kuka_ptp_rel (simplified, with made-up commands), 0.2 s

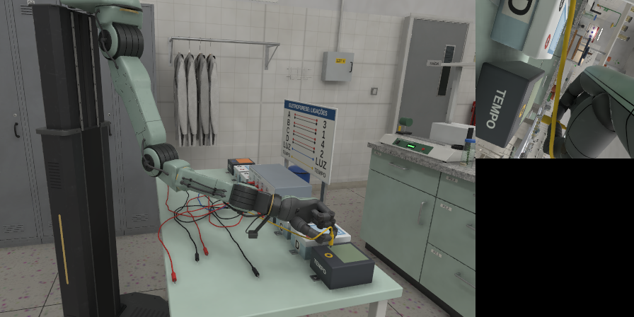R joints 24 19 70 67 -32 -148, 793 -221 120, 81 -51 -31, 54 84 3, 0, tips 22 43 129, 25 66 131, 8 55 75, -13 52 67. Torso joints 705. Base. Camera 680 -1023 528, -18 95 -25, 98 20 3

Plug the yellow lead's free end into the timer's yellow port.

PTP_REL {A1 -0.02, A2 -0.02, A3 -0.09, A4 0.41, A5 0.25, A6 -0.47}
SET_thumb({thumb_x 0.1, thumb_y -3.0, thumb_z 1.0})
SET_index({index_x 0.0, index_y 2.0, index_z 1.0})
